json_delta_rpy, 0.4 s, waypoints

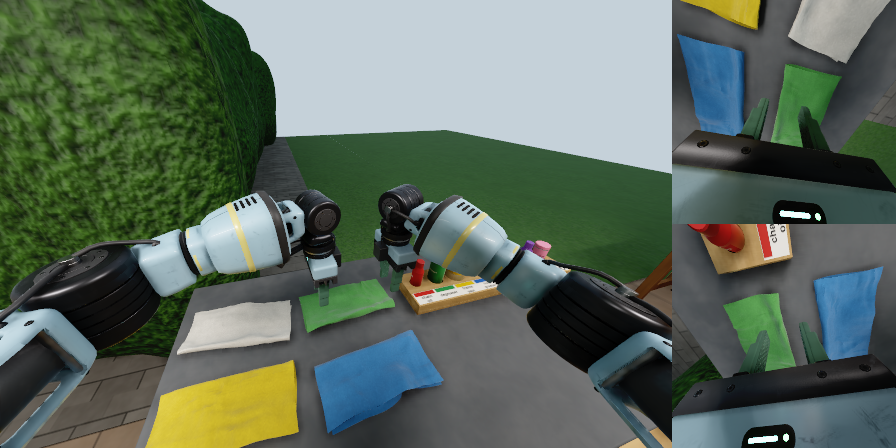R 627 -135 926, -2 0 -100, -95 -30 2, 43. L 579 35 932, 0 0 -100, 95 30 0, 42. Base. Head 0 30. Camera 207 0 1329, 87 0 -50, 0 -100 0

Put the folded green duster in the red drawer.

{"right": {"position": {"x": 14.0, "y": 12.4, "z": -102.8}, "rotation": {"roll": 0.8, "pitch": -4.4, "yaw": 2.3}, "grip": 0.42}, "left": {"position": {"x": 6.8, "y": 1.2, "z": -108.5}, "rotation": {"roll": 0.9, "pitch": -3.7, "yaw": 2.1}, "grip": 0.41}, "head": {"pan": -0.1, "tilt": 0.1}}
